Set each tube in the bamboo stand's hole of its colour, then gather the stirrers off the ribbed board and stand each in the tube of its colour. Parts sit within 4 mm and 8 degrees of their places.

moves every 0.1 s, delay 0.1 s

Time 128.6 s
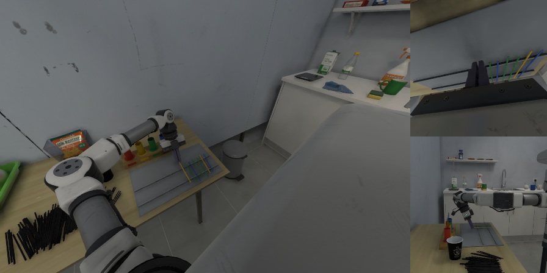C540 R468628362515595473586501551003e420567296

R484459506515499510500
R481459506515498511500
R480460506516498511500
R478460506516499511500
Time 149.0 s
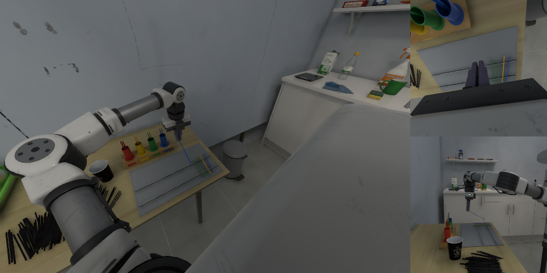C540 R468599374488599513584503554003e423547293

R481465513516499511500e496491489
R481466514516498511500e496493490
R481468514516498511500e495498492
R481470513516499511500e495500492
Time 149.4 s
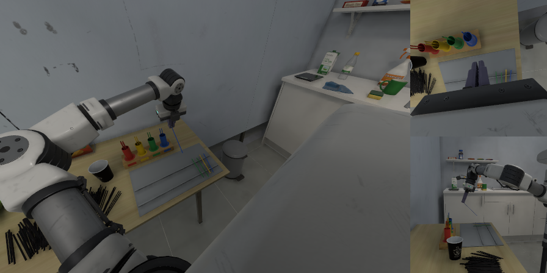C540 R461586379475592531582503556003e421544289

R481473513516499511500e495497490
R481475513516499511500e495499492
R481477513516498511500e494504494
R482481512516498511500e494505494
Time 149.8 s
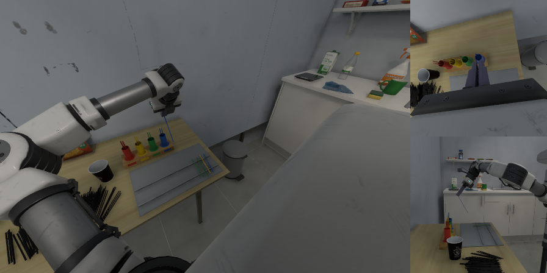C540 R452574385459575552581503559003e419544286

R483485512516499511500
R484487511516499511500
R486491509516499510500
R489495507514499509500
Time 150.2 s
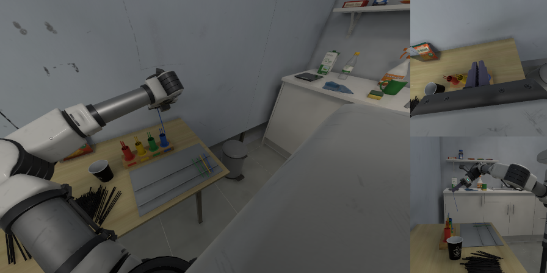C540 R446569390450557565579501561003e417544283

R492498505510499507500
R496499503506499505500
R499500502503500502500
hold
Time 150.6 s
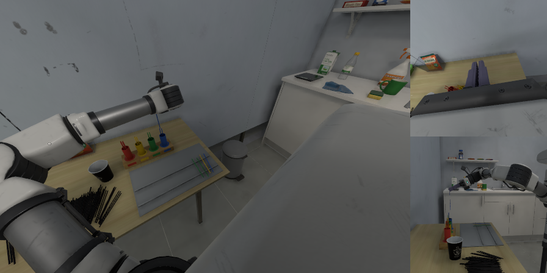C540 R444568391444543571579500562003e417544282

hold
hold
R499508500
R499519500
R499535500e495517503
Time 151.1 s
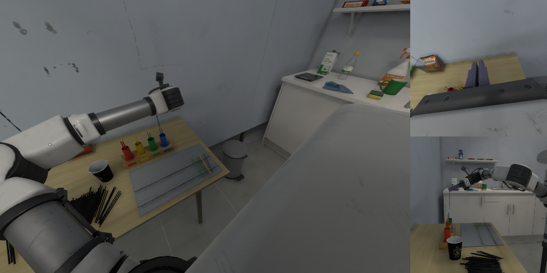C540 R443571392445543571579500561003e416546282

R500546500e495523506
R500551500e495527507
R499550501
R499545500
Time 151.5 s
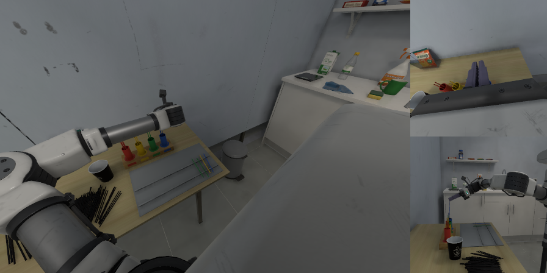C540 R443589392444543571579500562003e414556285

R500537500
R500525500
R500515500
R500507500
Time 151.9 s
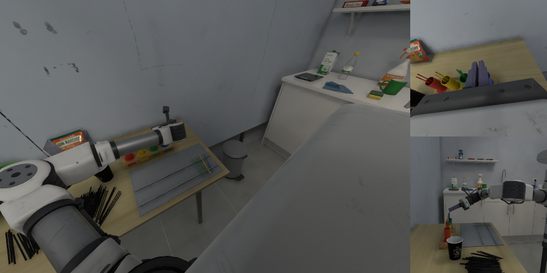C540 R443602392445543571579500561003e414561286

R500503500
hold
hold
R500501500500500500510
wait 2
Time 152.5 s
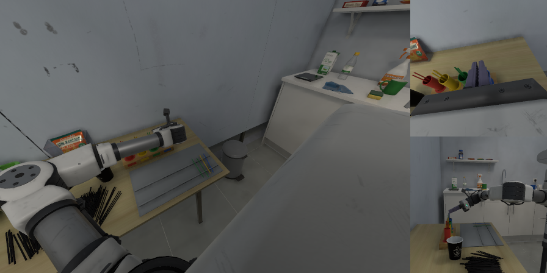C540 R444603392444543571579500561007e414562286

hold
hold
R500499500
hold
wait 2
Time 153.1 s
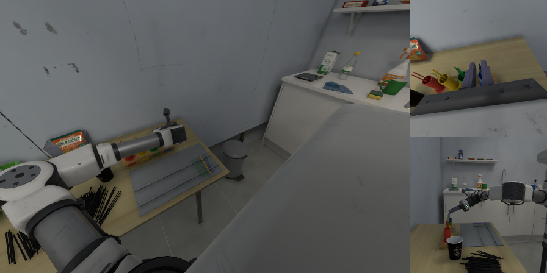C540 R444603392445543571579500561013e414562286

R502499498497500498500
R505498495494500496500
R509498491490501493500
R512499489486501491500
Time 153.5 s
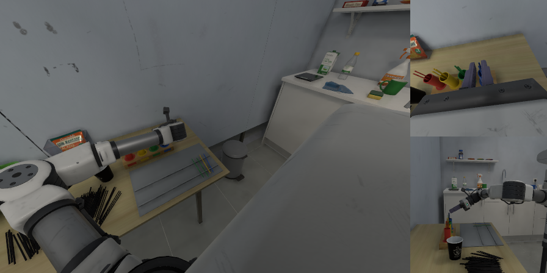C540 R445603390447551568579501561013e414560286

R515500488484502490500
R517502489484502489500
R518504490484501489500e504501507
R518506491484501489500e505505510
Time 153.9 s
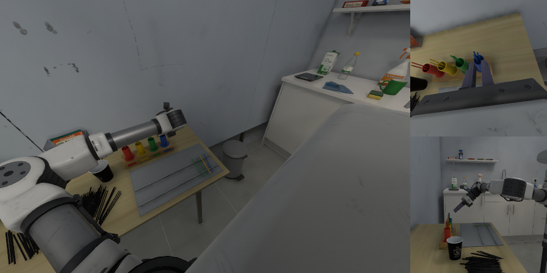C540 R452603385458572555581502559013e415558287

R520509492483502489500
R519511492483502489500
R520512493484501489500
R519513493484501489500
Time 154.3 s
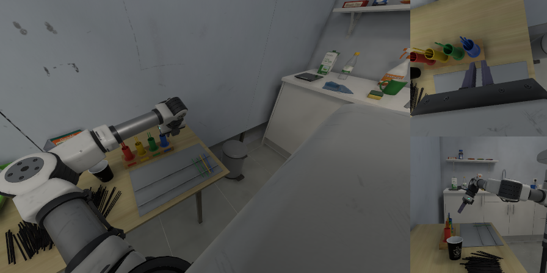C540 R461608381473590534583503556013e418560292

R520514494484501489500
R519515495484501489500
R519516495483502489500
R519516495483502489500
